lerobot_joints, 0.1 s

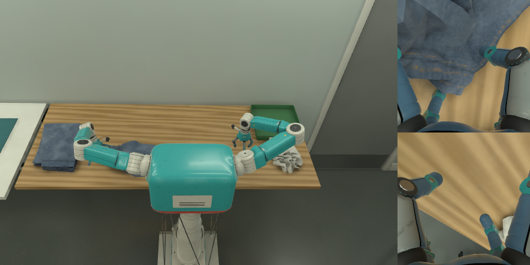R joints 77 84 -78 128 -86 78 -30, 356 -322 146, -2 0 -100, 0 -100 0, 70, tips 0 -42 123, 95 0 110, 0 42 123, -92 0 113. L joints 41 81 -60 67 -68 87 -140, 359 561 28, -27 -32 -91, -58 -69 42, 55, tips 0 34 123, 97 0 108, 0 -35 123, -95 0 109. Torso joints 455. Base. Camera -1010 53 1643, 70 -5 -71, -3 -100 4
{"right_j1.pos": 77.1, "right_j2.pos": 84.1, "right_j3.pos": -78.0, "right_j4.pos": 127.8, "right_j5.pos": -85.8, "right_j6.pos": 78.3, "right_j7.pos": -30.1, "right_grip.pos": 55, "right_thumb_x.pos": 0.0, "right_thumb_y.pos": -41.7, "right_thumb_z.pos": 123.4, "right_index_x.pos": 94.6, "right_index_y.pos": 0.0, "right_index_z.pos": 110.0, "right_middle_x.pos": 0.0, "right_middle_y.pos": 41.6, "right_middle_z.pos": 123.0, "right_ring_x.pos": -91.6, "right_ring_y.pos": 0.0, "right_ring_z.pos": 112.6, "left_j1.pos": 41.1, "left_j2.pos": 80.9, "left_j3.pos": -60.3, "left_j4.pos": 67.3, "left_j5.pos": -67.5, "left_j6.pos": 86.8, "left_j7.pos": -140.0, "left_grip.pos": 44, "left_thumb_x.pos": 0.0, "left_thumb_y.pos": 33.7, "left_thumb_z.pos": 123.2, "left_index_x.pos": 96.6, "left_index_y.pos": 0.0, "left_index_z.pos": 108.0, "left_middle_x.pos": 0.0, "left_middle_y.pos": -34.6, "left_middle_z.pos": 123.0, "left_ring_x.pos": -95.3, "left_ring_y.pos": 0.0, "left_ring_z.pos": 109.5, "t1.pos": 455.4, "forward.pos": 0.0, "left.pos": 0.0, "turn_left.pos": 0.0}

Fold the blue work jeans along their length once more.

{"right_j1.pos": 77.1, "right_j2.pos": 84.1, "right_j3.pos": -78.0, "right_j4.pos": 127.8, "right_j5.pos": -85.8, "right_j6.pos": 78.3, "right_j7.pos": -30.1, "right_grip.pos": 56, "right_thumb_x.pos": 0.0, "right_thumb_y.pos": -41.4, "right_thumb_z.pos": 123.7, "right_index_x.pos": 96.8, "right_index_y.pos": 0.0, "right_index_z.pos": 108.0, "right_middle_x.pos": 0.0, "right_middle_y.pos": 41.9, "right_middle_z.pos": 123.1, "right_ring_x.pos": -95.2, "right_ring_y.pos": 0.0, "right_ring_z.pos": 109.1, "left_j1.pos": 41.3, "left_j2.pos": 80.8, "left_j3.pos": -60.3, "left_j4.pos": 66.9, "left_j5.pos": -67.6, "left_j6.pos": 87.1, "left_j7.pos": -140.3, "left_grip.pos": 40, "left_thumb_x.pos": 0.0, "left_thumb_y.pos": 30.7, "left_thumb_z.pos": 122.2, "left_index_x.pos": 96.3, "left_index_y.pos": 0.0, "left_index_z.pos": 107.5, "left_middle_x.pos": 0.0, "left_middle_y.pos": -30.6, "left_middle_z.pos": 122.0, "left_ring_x.pos": -97.1, "left_ring_y.pos": 0.0, "left_ring_z.pos": 108.4, "t1.pos": 455.4, "forward.pos": 0.2, "left.pos": 0.0, "turn_left.pos": 0.0}
